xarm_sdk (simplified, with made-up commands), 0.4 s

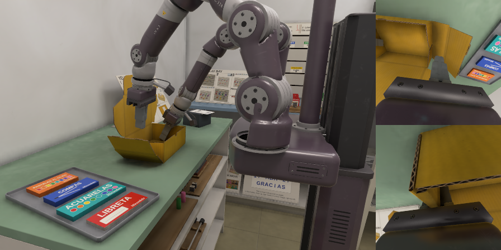R 483 -226 823, 47 0 -88, -1 100 -1, 13. L 446 54 946, 14 -11 -98, 9 99 -10, 0. Base. Camera 33 815 1161, 30 -92 -24, -95 -32 2
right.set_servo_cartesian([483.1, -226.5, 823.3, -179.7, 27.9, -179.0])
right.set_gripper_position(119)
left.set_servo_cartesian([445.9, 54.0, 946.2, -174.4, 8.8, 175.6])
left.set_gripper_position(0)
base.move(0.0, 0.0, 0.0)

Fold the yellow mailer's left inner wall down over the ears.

right.set_servo_cartesian([485.3, -225.6, 819.3, -179.6, 29.3, -179.0])
right.set_gripper_position(0)
left.set_servo_cartesian([462.7, 153.3, 934.5, -160.7, 12.5, 185.2])
base.move(-0.1, 0.0, 0.0)
